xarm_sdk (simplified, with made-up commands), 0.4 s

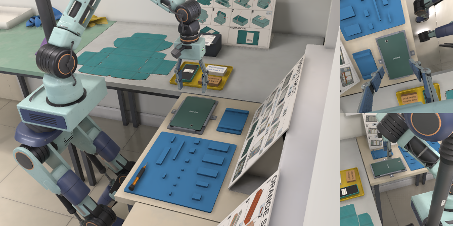R 459 184 914, 0 0 -100, -100 0 0, 80. Base. Camera 889 -959 1642, -35 75 -57, 93 37 -8
arm.set_servo_cartesian([458.6, 183.7, 913.7, -179.9, 0.0, -89.9])
arm.set_gripper_position(493)
base.move(0.0, 0.0, 0.0)

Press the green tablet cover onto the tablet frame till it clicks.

finish()
